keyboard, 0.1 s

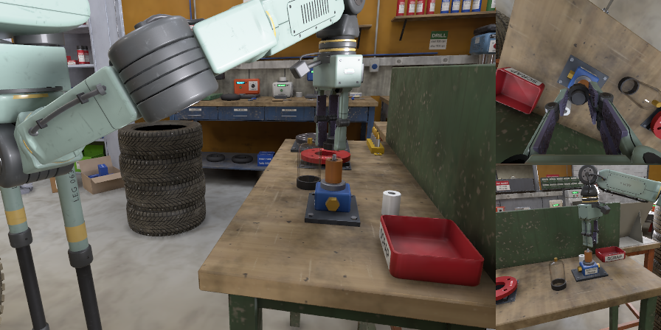R 158 124 628, 0 100 -1, -27 1 96, 34. Camera 1157, -1 27 96, 100 2 0

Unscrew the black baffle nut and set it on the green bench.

> a7 f9 s17 e12 x6
